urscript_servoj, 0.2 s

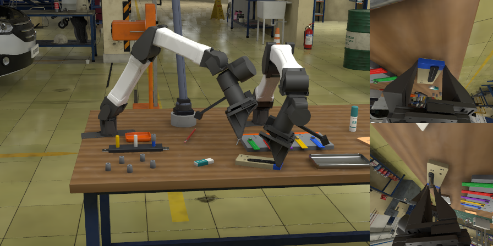R joints 50 34 75 37 99 -30, 435 65 87, 49 32 -81, -87 30 -40, 11. L joints 12 50 54 80 69 -113, 516 176 21, -16 -34 -93, 83 -56 6, 59. Camera 1838 -480 574, -93 24 -29, 25 97 1
servoj([0.8671, 0.5856, 1.3059, 0.6486, 1.7361, -0.5238]) # right
rq_move(219) # right
servoj([0.2133, 0.8813, 0.9471, 1.4014, 1.1960, -1.9780]) # left
rq_move(53) # left

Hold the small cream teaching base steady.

servoj([0.8476, 0.5746, 1.3344, 0.5853, 1.7072, -0.4124]) # right
rq_move(253) # right
rq_move(87) # left
